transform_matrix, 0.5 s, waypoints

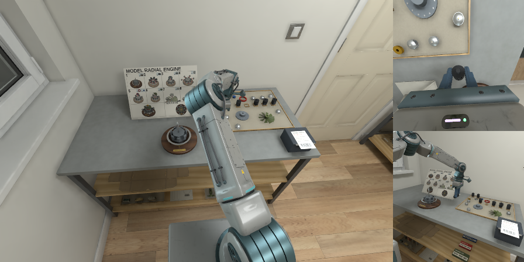R 704 -50 109, 0 7 -100, -100 -2 -1, 28. Base. Head -5 48. Camera 3 143 767, 67 -6 -74, -9 -100 0
matrix: 0.021 -1.000 0.004 0.704 -0.997 -0.021 0.074 -0.050 -0.074 -0.006 -0.997 0.109; gripper: 0.028
base: 0.000 0.000 0.000
head: -0.086 0.837

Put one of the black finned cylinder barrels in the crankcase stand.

matrix: -0.448 -0.873 0.191 0.642 -0.800 0.487 0.351 0.046 -0.399 0.004 -0.917 0.109; gripper: 0.001
